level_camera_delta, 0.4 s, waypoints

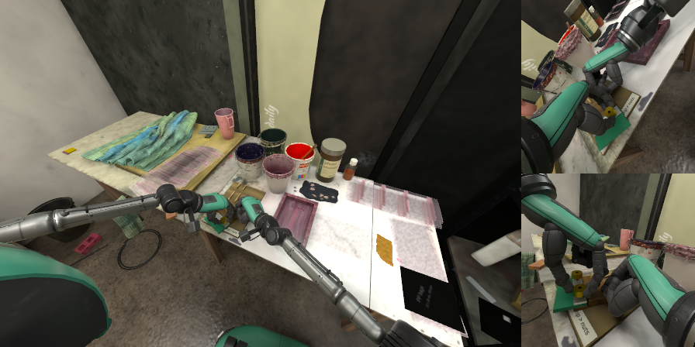R -118 559 392, -66 69 31, -13 -51 85, 0, tips 21 44 80, 19 39 121, 6 44 75, -10 40 66, -22 38 60. L -155 549 347, 1 100 2, -81 2 -59, 16, tips 13 -33 123, 25 -63 125, 6 -65 125, -9 -40 58, -21 -40 53. Base. Camera 596, -3 69 73, 100 4 0

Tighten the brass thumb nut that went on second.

R502511498499500498500t500500500i499501500m500500500r500500500l500500500 L497502502501563501485t503484494i497513496m500511495r499498498l500499499 B500500500
